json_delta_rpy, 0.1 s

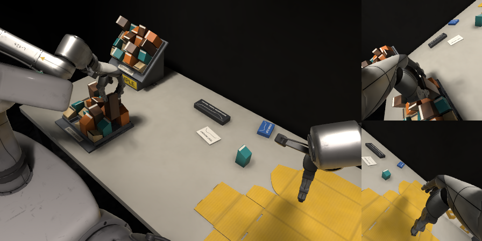R 523 -379 264, 0 0 -100, 100 0 0, 104, tips 9 -10 133, 25 112 135, 6 113 135, -11 113 131. L 534 303 177, -2 1 -100, -99 12 2, 32, tips 14 -25 134, 26 -73 135, 6 -73 135, -11 -47 60. Base. Camera -47 -393 830, 63 43 -65, 60 -80 5

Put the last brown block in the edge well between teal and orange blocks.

{"left": {"position": {"x": 0.0, "y": 0.7, "z": -13.6}, "grip": 0.16}}
